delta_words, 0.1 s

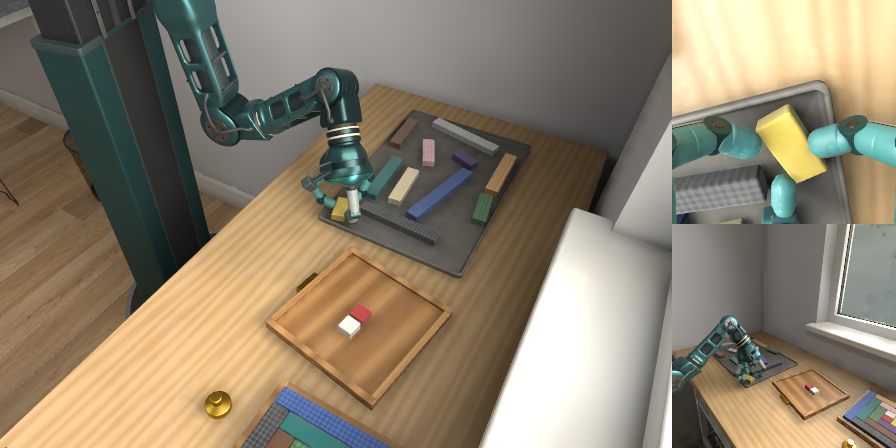R 20 699 746, 1 100 0, -25 0 97, 35, tips 0 -26 136, 24 14 136, -21 12 136. Base. Camera 1473, 0 70 71, 100 0 0

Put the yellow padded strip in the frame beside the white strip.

R close 16t500503500i495497499m504498498 B500500500
